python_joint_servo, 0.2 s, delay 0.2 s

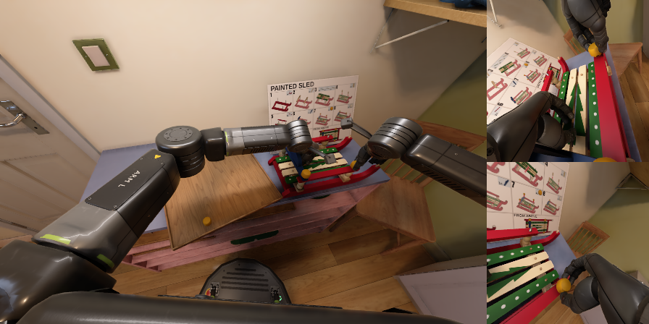R joints 68 68 -68 117 45 -93 90, 454 -373 137, 0 1 -100, 72 -70 -1, 19, tips 12 31 124, 24 66 125, 6 63 124, -9 40 58, -21 40 52. L joints 80 -8 -92 66 57 -54 38, 498 -213 79, 0 0 -100, -71 70 -1, 15, tips 14 -33 124, 24 -63 126, 6 -62 125, -10 -40 66, -21 -39 60. Torso joints 293. Base. Head 3 49. Camera 86 2 579, 63 4 -78, 5 -100 0
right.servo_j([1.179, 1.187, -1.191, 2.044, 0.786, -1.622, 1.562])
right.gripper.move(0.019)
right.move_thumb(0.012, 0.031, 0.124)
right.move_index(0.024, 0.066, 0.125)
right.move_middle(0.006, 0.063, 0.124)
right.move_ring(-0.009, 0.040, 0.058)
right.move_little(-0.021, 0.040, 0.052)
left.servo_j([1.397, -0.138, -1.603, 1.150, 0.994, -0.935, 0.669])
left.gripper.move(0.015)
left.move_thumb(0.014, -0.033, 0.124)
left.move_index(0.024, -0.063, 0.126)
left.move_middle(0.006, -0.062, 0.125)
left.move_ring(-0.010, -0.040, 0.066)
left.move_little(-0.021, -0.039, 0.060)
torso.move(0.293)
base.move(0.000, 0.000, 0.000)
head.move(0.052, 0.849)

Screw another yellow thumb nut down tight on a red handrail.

right.servo_j([1.186, 1.142, -1.188, 2.015, 0.769, -1.708, 1.639])
right.gripper.move(0.004)
right.move_thumb(0.019, 0.050, 0.118)
right.move_index(0.023, 0.057, 0.123)
right.move_middle(0.006, 0.059, 0.123)
right.move_ring(-0.010, 0.041, 0.057)
right.move_little(-0.021, 0.041, 0.052)
left.servo_j([1.372, -0.136, -1.623, 1.148, 0.972, -0.919, 0.681])
left.gripper.move(0.028)
left.move_thumb(0.017, -0.019, 0.126)
left.move_ring(-0.010, -0.040, 0.065)
left.move_little(-0.021, -0.039, 0.059)
